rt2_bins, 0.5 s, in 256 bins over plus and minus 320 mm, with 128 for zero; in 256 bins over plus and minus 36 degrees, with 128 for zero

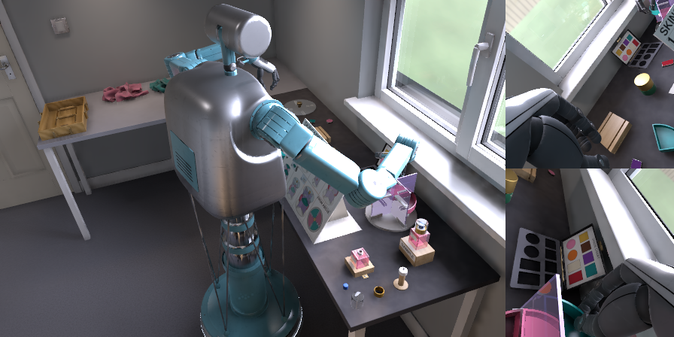R 554 -274 882, 0 -3 -100, 83 56 -2, 0, tips 16 41 124, 21 54 125, 4 53 125. L 420 370 1064, 0 0 -100, -82 57 0, 16, tips 15 -31 124, 21 -62 126, 4 -63 125. Base. Camera -503 -1046 1844, 40 71 -58, 84 -54 -8

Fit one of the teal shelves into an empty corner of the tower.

0 128 128 128 128 128 128 240 128 121 130 128 133 129 128 132 129 128 128 128 128 128 128 211 128 128 128 128 128 128 128 128 128 128 128 128
